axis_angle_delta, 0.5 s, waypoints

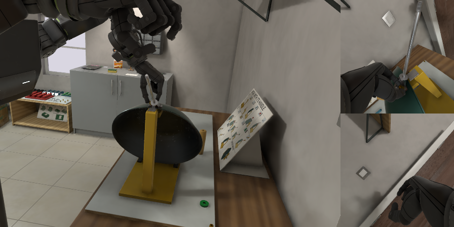R 601 -281 508, 64 0 -77, 77 0 64, 10, tips 14 23 90, 14 56 92, 5 36 62, -9 34 55, -18 33 50. L 508 101 315, -1 0 -100, -100 -1 1, 4, tips 14 -28 105, 13 -51 105, 5 -38 53, -9 -35 47, -18 -35 43. Base. Camera 661 -631 538, -12 94 -33, 99 15 8

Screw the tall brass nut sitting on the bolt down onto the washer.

right position: 0.0 -0.1 0.0; thumb: 0.0 0.0 0.0; index: 0.0 0.0 0.0; middle: 0.0 0.0 -0.1; ring: 0.0 0.0 0.0; little: 0.0 0.0 -0.1
left position: -0.1 -0.2 0.1; rotation: 0.00 0.00 1.00 52.3; gripper: 0.4; thumb: 0.0 0.1 0.0; index: 0.0 0.0 0.0; middle: 0.0 0.0 0.2; ring: 0.0 0.0 0.2; little: 0.0 0.0 0.1
base: 0.0 0.0 0.0
